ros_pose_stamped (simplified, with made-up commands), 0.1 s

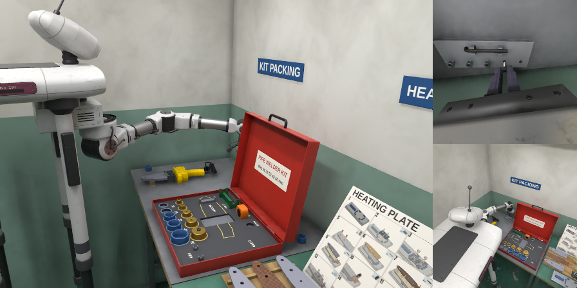R 926 -20 61, 19 0 -98, 4 100 1, 12. Base. Camera -6 -1250 676, 49 82 -30, 86 -51 1
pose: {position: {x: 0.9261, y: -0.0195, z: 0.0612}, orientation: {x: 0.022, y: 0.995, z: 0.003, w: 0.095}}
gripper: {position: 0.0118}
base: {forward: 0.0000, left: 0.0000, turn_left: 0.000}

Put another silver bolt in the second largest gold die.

pose: {position: {x: 0.9018, y: -0.0156, z: 0.0861}, orientation: {x: 0.022, y: 0.995, z: 0.003, w: 0.093}}
gripper: {position: 0.0005}
